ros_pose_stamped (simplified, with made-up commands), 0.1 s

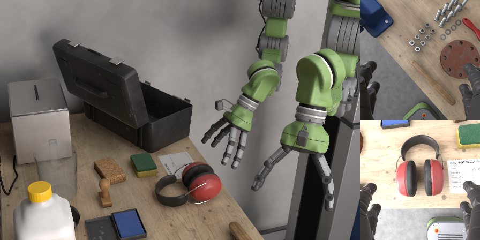R 465 202 129, 51 8 -86, 0 -100 -9, 126, tips 18 -74 147, 18 74 147, -18 74 147, -18 -74 147. L 491 613 273, 26 27 -93, 73 -69 1, 126, tips 18 74 147, 18 -74 147, -18 -74 147, -18 74 147. Camera 991 1283 846, -31 -83 -46, -94 33 3
right_pose: {position: {x: 0.4647, y: 0.2020, z: 0.1290}, orientation: {x: -0.964, y: 0.013, z: -0.263, w: 0.043}}
right_gripper: {position: 0.1261}
right_thumb: {thumb_x: 0.0184, thumb_y: -0.0739, thumb_z: 0.1467}
right_index: {index_x: 0.0184, index_y: 0.0737, index_z: 0.1467}
right_middle: {middle_x: -0.0184, middle_y: 0.0737, middle_z: 0.1467}
right_ring: {ring_x: -0.0184, ring_y: -0.0737, ring_z: 0.1467}
left_pose: {position: {x: 0.4910, y: 0.6135, z: 0.2729}, orientation: {x: -0.901, y: -0.390, z: -0.178, w: 0.072}}
left_gripper: {position: 0.1261}
left_thumb: {thumb_x: 0.0184, thumb_y: 0.0740, thumb_z: 0.1466}
left_index: {index_x: 0.0184, index_y: -0.0741, index_z: 0.1465}
left_middle: {middle_x: -0.0184, middle_y: -0.0741, middle_z: 0.1465}
left_ring: {ring_x: -0.0184, ring_y: 0.0741, ring_z: 0.1465}

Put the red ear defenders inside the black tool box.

right_pose: {position: {x: 0.4648, y: 0.2014, z: 0.1291}, orientation: {x: -0.963, y: 0.012, z: -0.265, w: 0.039}}
left_pose: {position: {x: 0.4904, y: 0.6126, z: 0.2736}, orientation: {x: -0.901, y: -0.389, z: -0.178, w: 0.072}}
